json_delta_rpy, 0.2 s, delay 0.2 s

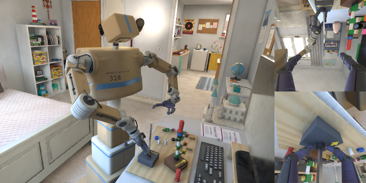R 390 -34 799, 33 45 -83, -81 59 0, 36, tips 0 -26 146, 0 26 147. L 307 170 982, 27 -96 0, 96 27 0, 109, tips 0 63 146, 0 -62 147. Base. Camera 939 -695 1464, -67 66 -33, 69 72 5

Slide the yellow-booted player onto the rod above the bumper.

{"right": {"position": {"x": -6.0, "y": -10.8, "z": 23.5}}, "left": {"position": {"x": 45.0, "y": 6.0, "z": -2.2}, "rotation": {"roll": 4.4, "pitch": 0.7, "yaw": 5.4}}}
